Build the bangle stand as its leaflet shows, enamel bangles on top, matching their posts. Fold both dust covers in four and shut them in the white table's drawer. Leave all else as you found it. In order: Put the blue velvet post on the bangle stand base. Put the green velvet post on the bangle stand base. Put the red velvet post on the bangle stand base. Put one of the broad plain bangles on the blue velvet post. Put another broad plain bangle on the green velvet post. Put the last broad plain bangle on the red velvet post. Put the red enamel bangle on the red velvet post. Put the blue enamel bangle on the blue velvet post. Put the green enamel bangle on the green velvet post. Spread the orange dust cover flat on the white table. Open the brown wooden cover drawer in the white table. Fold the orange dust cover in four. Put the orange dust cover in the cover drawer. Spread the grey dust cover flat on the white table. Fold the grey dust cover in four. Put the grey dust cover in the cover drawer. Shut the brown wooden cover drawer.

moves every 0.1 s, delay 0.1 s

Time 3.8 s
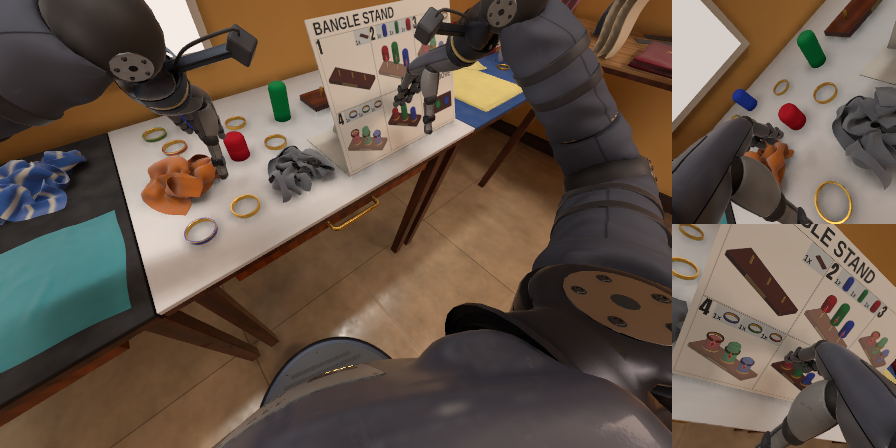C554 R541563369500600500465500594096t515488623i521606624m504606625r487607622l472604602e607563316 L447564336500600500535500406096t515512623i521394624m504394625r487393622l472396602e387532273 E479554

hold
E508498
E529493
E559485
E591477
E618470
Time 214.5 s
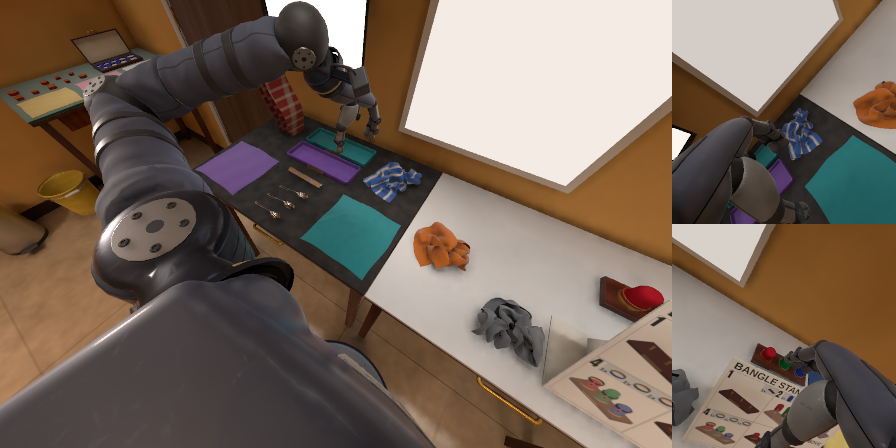C555 R641563252500600500571500571096t515488623i521606624m504606625r487607622l472604602e620563170 L511576360500600501422500437071t515497624i524411625m506411625r490460566l479461559e414549342 E545555

E478501
E448503
E414506
E388507
E375508
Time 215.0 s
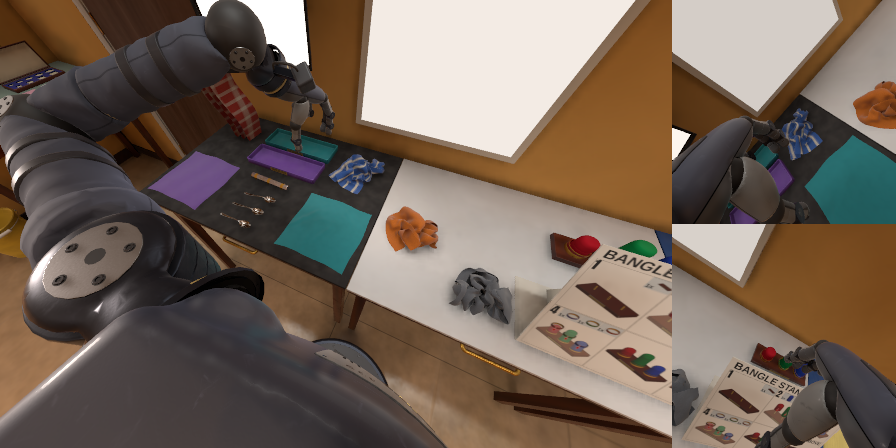C556 R628563295500600500545500589096t515488623i521606624m504606625r487607622l472604602e634563211 L470576358499600501445500416071t515497624i524411625m506411625r490460566l479461559e384549310 E527556

E379508
E398506
E431504
hold
hold
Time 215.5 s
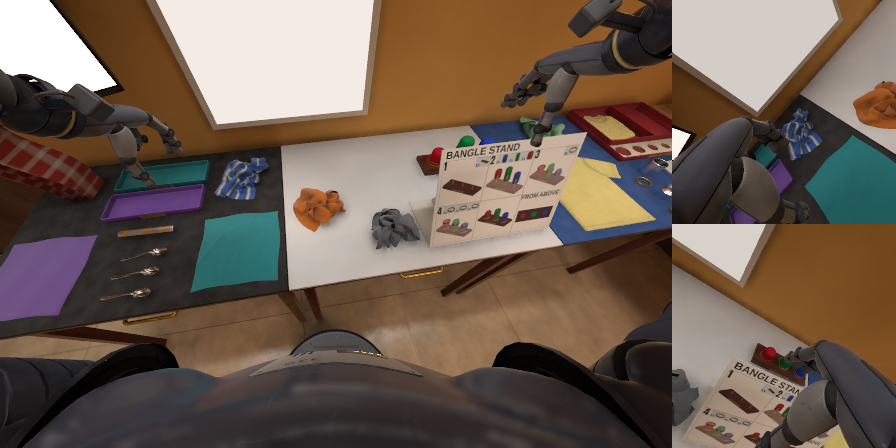C558 R582562350500600500496500600096t515488623i521606624m504606625r487607622l472604602e627562279 L414575329499600500493500400071t515497624i524411625m506411625r490460566l479461559e361548245 E498558

hold
hold
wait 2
L501501500t500498500i500501500m500501500
L507506500500499500500t500490500i500509500m500509500
L513512501500497500500t500487500i500512500m500512500
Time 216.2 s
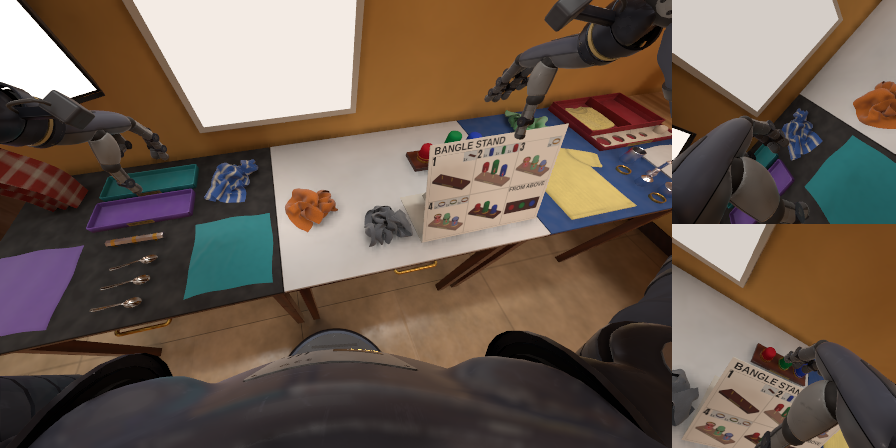C558 R580562351500600500495500600096t515488623i521606624m504606625r487607622l472604602e627562281 L413576327499600500495500400066t515494624i524413625m506413625r490460566l479461559e361549244 E497558

L520518503500496500500t500488500i500512500m500512500
L525523504500495500500t500499500i499501500m500501500
L527526504500494500500t500493499i499503499m500503499r500500499l500499499
L527526504500494500500t500497500i500503500m500503500r500500501l500499500
L526526505500494500500r500500501
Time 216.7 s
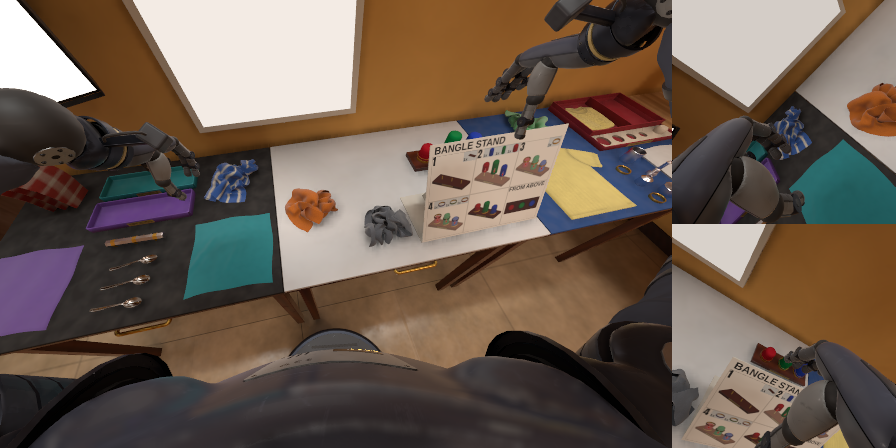C558 R580562351500600500495500600096t515488623i521606624m504606625r487607622l472604602e627562281 L427589329499600500505500400042t515481624i523424625m506424625r490460566l479461559e363552257 E497558

L526526506501494500500t500497500i500502500m500502500r499500500
L526526506500495500500t501488498i499506499m500505499r500500497l500500498
L525526506500495500500t500500501i499500500m500501500r500500499l500501500
L524527507500494500500t500503501i500499501m500499501r500500501e516512531
L524528507500494500500i501497501
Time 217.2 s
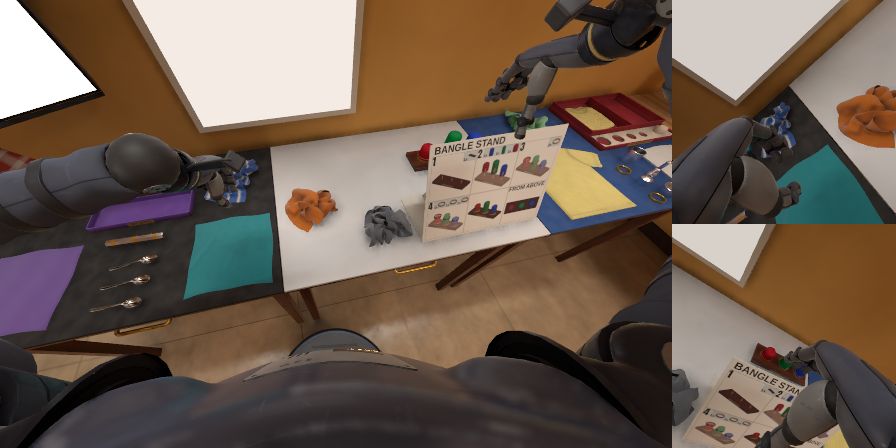C558 R580562351500600500495500600096t515488623i521606624m504606625r487607622l472604602e627563281 L442605333499600500517500402037t515479625i523427626m506426625r490460566l478461559e371559275 E497558

L524527508500494500500m500499500r500500501
L523527508500494500500
L522528508501494500500
L522528509501494500500
L522528510500494500500
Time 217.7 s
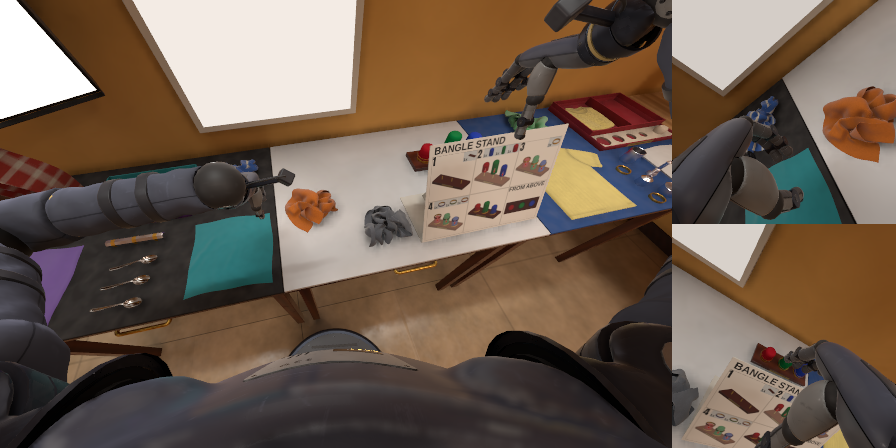C558 R580562351500600500495500600096t515488623i521606624m504606625r487607622l472604602e627562281 L453620338499600500528500404039t515480625i524426626m506426625r490460566l478461559e383570289 E497558

L522528511500495499500e524517518
L521528512500495499500e523515516
L520528512500494500500e526517515
L520528512501494500500e527518513
L519527513501494500500e526517511
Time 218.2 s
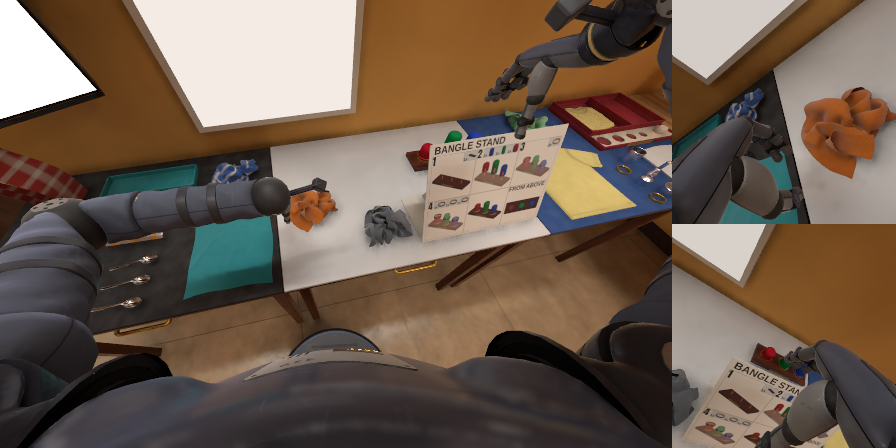C558 R580562351500600500495500600096t515488623i521606624m504606625r487607622l472604602e627562281 L465635344500600500538500408039t515480625i524426626m506426625r490460566l478461559e397579298 E497558

L517525513500495500500e524515509
L515523511500496500500e522513507
L511517509501497500500
L508511505501498500500
L504505502
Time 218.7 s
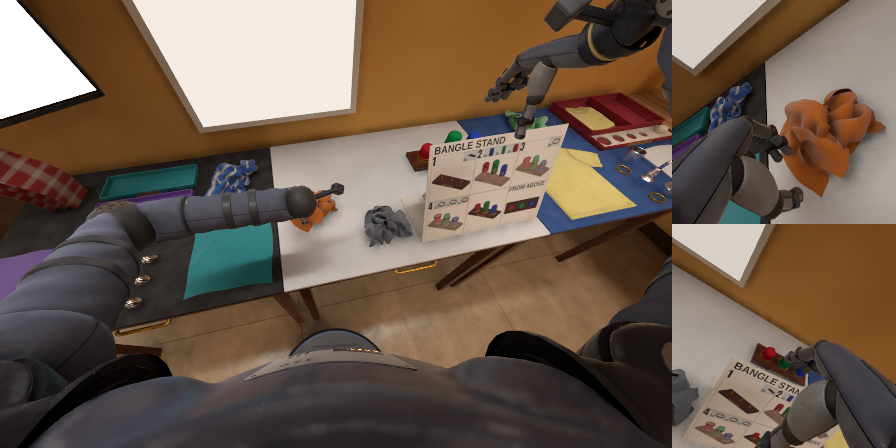C558 R580562351500600500495500600096t515488623i521606624m504606625r487607622l472604602e627562281 L473647350500600500545500411039t515480625i524426626m506426625r490460566l478461559e408586301 E497558

hold
hold
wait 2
L500503500500498500500t500495499i500506499m500505500
L499506499500496500500
L499509498500495499500t500495500i500504500
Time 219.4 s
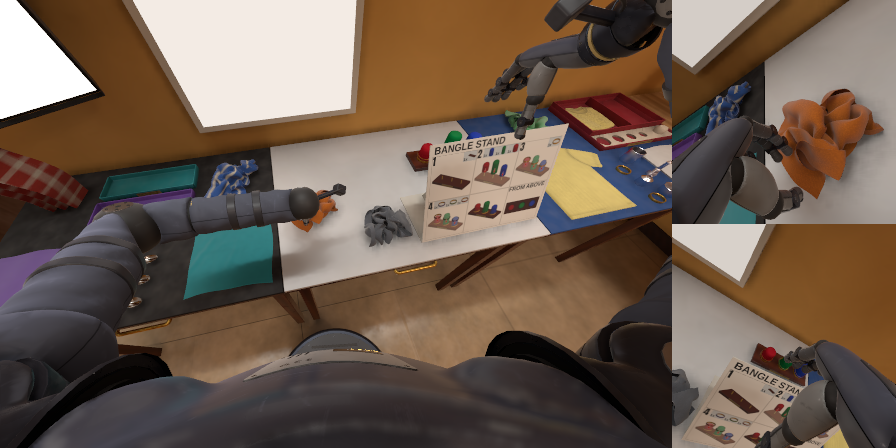C558 R580562351500600500495500600096t515488623i521606624m504606625r487607622l472604602e627562281 L473648350500600500547500412034t515478624i524429625m506428625r490460566l478461559e409587301 E497558

L500510497500494499500t500496500m500500499r500500499
L499511497500493500500t500499500m500501500r500500499
L499512497500492500500t500495499i499503500m500503500
L499512497500493500500t500501500i500501500m500501501r500500501
L499511498500494500500
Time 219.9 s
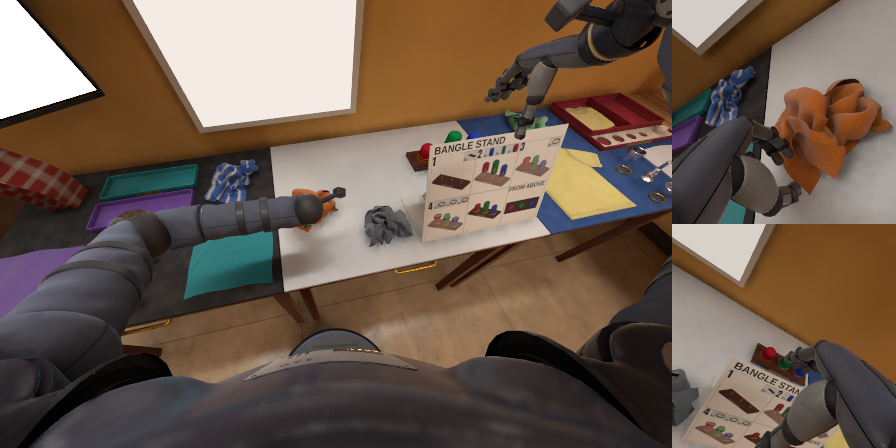C558 R580562351500600500495500600096t515488623i521606624m504606625r487607622l472604602e627562281 L473654348501600500558500418025t515472624i524433626m506432625r490460565l478461559e412592300 E497558

L499510498500496500500i500499500
L500509499
L500507500e502500501
L500505500
hold
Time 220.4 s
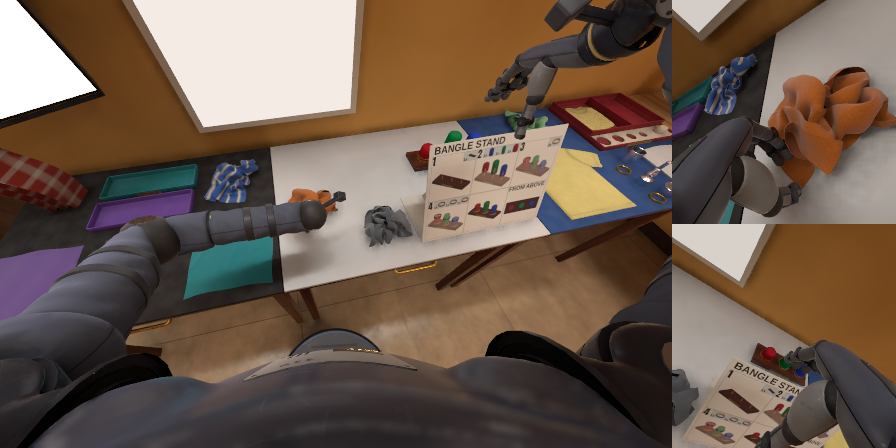C558 R580562351500600500495500600096t515488623i521606624m504606625r487607622l472604602e627562281 L472659348500600500562500421028t515475624i524432626m506432625r490460566l478461559e414593300 E497558

hold
hold
L500501500
L500502500
L500503499
L500504499
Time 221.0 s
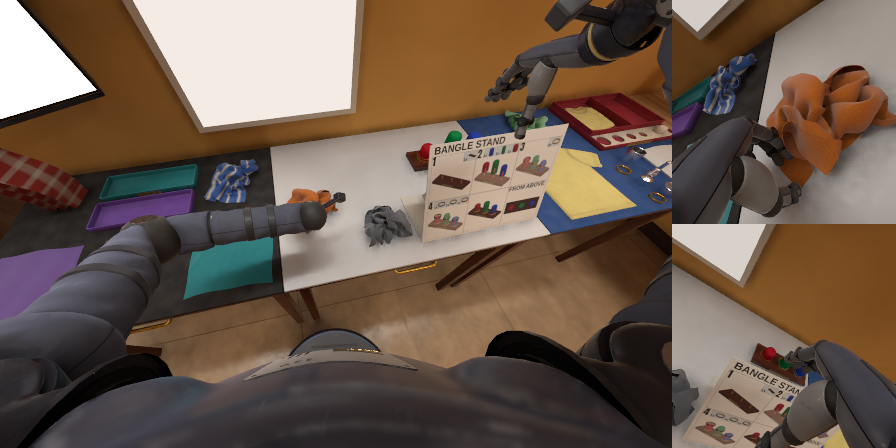C558 R580562351500600500495500600096t515488623i521606624m504606625r487607622l472604602e627562281 L472659348500600501562500421028t515475624i523432625m506432625r490460566l478461559e414594300 E497558

L500504499499500500500
hold
Li500499500
Lm501499500
hold
Lt499500500
hold
Lt500496500i500504500m500504500
hold
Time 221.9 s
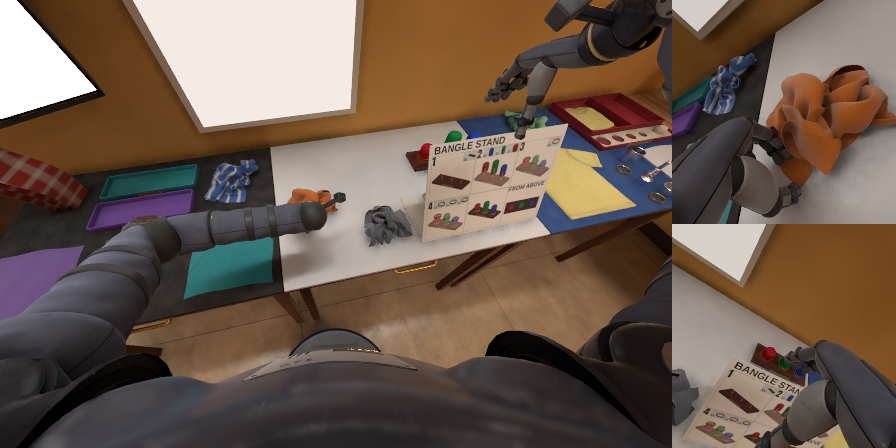C558 R580562351500600500495500600096t515488623i521606624m504606625r487607622l472604602e627563281 L472659348500600500562500421027t515474624i523432625m507432625r490460566l478461559e414594300 E497558

Lt500496500i500504500m499504500
Lt500496500i500505500m499504500
L499503500t500496500m500504500
Lt500495500i500505500m500504500
Lt500495500i500505500m500504500
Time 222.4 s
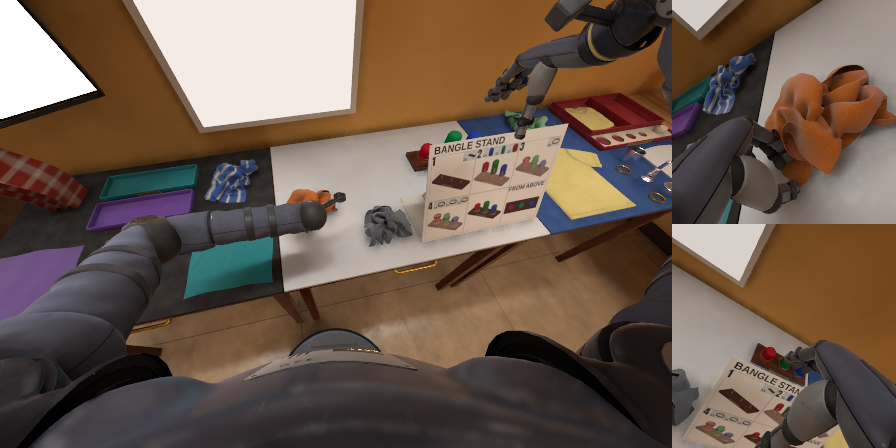C558 R580562351500600500495500600096t515488623i521606624m504606625r487607622l472604602e627562281 L472659348501600500562500421017t515471625i524439625m506439625r490460566l478461559e414594300 E497558

Lt500494500i500505500m500504500
Lt500494500i500505500m500504500
Lt500493499i500505500m500505500
Lt500492499i500505500m500505500
R499500501 Lt500493499i500506500m500505500
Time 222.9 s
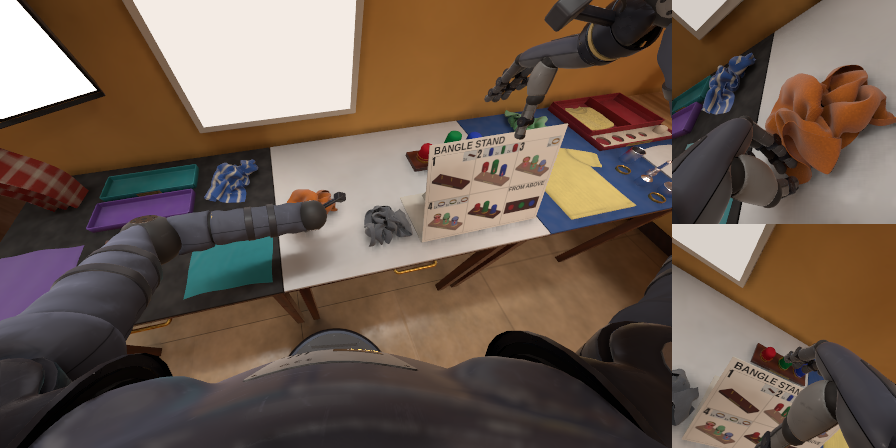C558 R580562351500600500495500600096t515488623i521606624m504606625r487607622l472604602e626562282 L472659348501600500562500421004t515465625i524446626m506445625r490460566l478461559e414594300 E497558

Lt500494499i500506499m500505500
Lt500496500i500506499m500505500
Lt500496500m500505500
L500504498t500495500
L500504499t500494500
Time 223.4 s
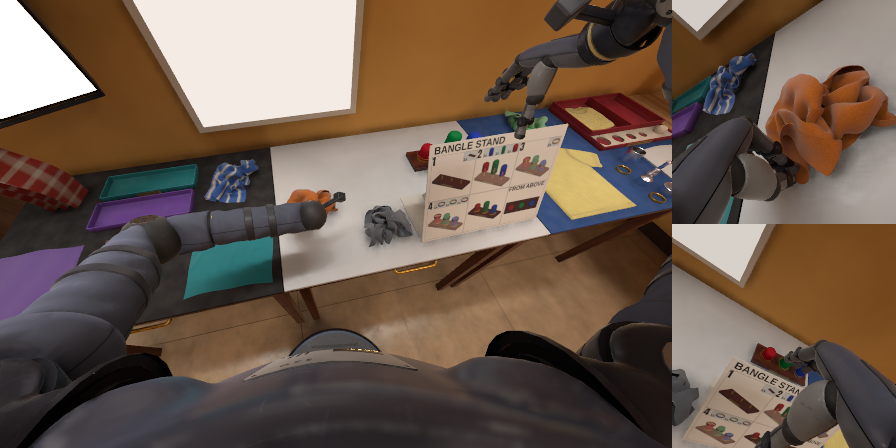C558 R580562351500600500495500600096t515488623i521606624m504606625r487607622l472604602e626562282 L472659348500600500562500421000t514459625i524453625m506452626r490460566l478461559e414594300 E497558

hold
Lt502490497i498504499m499505498r500500499
Lt503473489i496511495m498513493r500500497l501499498
Lt505459478i493518491m497519488
L499504499t506457475i492519490m497520487r500500497l501499497
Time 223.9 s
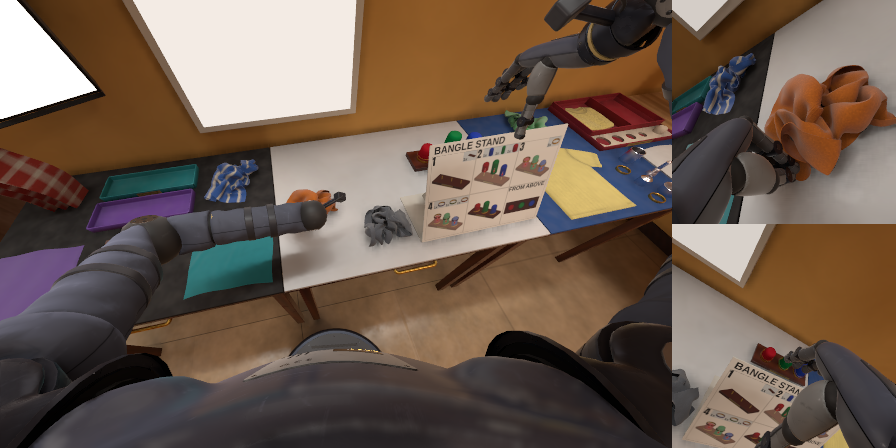C558 R580562351500600500495500600096t515488623i521606624m504606625r487607622l472604602e626562282 L472659348500600500562500421000t516454625i526454624m506454625r490460564l479461558e414594300 E497558

Li491518491r500500497
Li492518490m497518487r500500497l500500498
R500500500 L499504499i492519490r500500497l500500498
Lr500500497l500500498
Ll500499498
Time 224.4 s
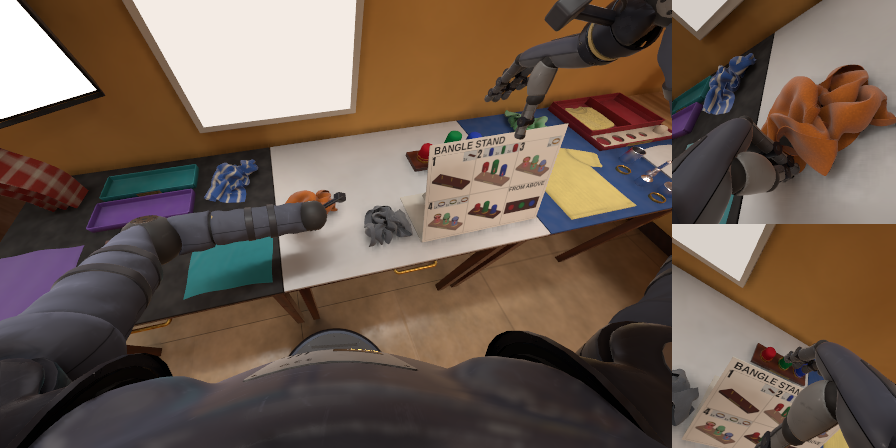C558 R580562351500600500495500600096t515488623i521606624m504606625r487607622l472604602e626562282 L472660348500600500562500421000t515453624i524454624m506454625r490460560l479460554e414594300 E497558

Lr500499497l500499498
Ll500499498
L499505499l500499498
Lr500499499
hold
Lr500499499
Lr499499499
hold
L499499500500501500500r500499499
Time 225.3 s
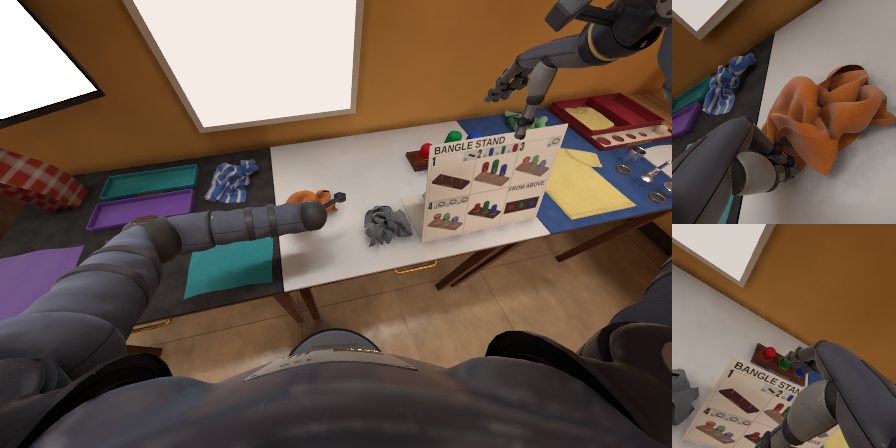C558 R580562351500600500495500600096t515488623i521606624m504606625r487607622l472604602e627562282 L472660348500600500562500421000t515453624i524454624m506454625r490458556l478458551e414594300 E497558

L499497499500503500500
L499493500500505500500
L499487499500507500500
L498483498500509500500
L496484497500510500500
